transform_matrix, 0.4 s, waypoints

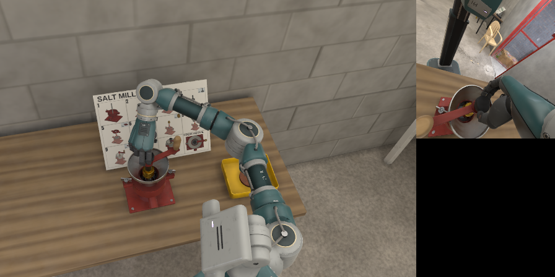R 569 -105 1009, 0 0 -100, -70 72 0, 32, tips 14 22 124, 24 69 125, 7 69 125, -10 40 63, -21 39 57. Base. Camera -87 302 2153, 42 -43 -80, -61 -78 10
matrix: -0.716 -0.698 0.002 0.569 -0.698 0.716 0.003 -0.105 -0.004 0.001 -1.000 1.009; gripper: 0.032; thumb: 0.014 0.022 0.124; index: 0.024 0.069 0.125; middle: 0.007 0.069 0.125; ring: -0.010 0.040 0.063; little: -0.021 0.039 0.057
base: 0.000 0.000 0.000

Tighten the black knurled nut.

matrix: -0.989 -0.149 0.001 0.570 -0.149 0.989 0.000 -0.105 -0.001 -0.001 -1.000 1.008; gripper: 0.016; thumb: 0.017 0.041 0.119; index: 0.023 0.058 0.123; middle: 0.006 0.059 0.122; ring: -0.009 0.040 0.059; little: -0.021 0.040 0.053
